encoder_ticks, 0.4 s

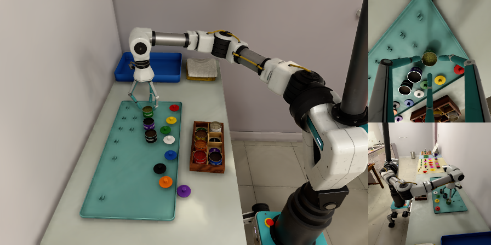R joints 109 55 -86 70 -90 99 -5, 673 -381 72, -1 0 -100, -94 -34 1, 58, tips 0 -35 199, 31 17 199, -30 18 199. Torso joints 169. Base. Camera 482 488 753, 2 -74 -67, -100 -3 0
3287,2673,1073,2840,1019,3173,1992,58,0,-35,199,31,17,199,-30,18,199,169,0,0,2048

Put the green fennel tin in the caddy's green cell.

3284,2672,1072,2835,1014,3165,1988,58,0,-35,199,31,17,199,-30,18,199,169,0,0,2048
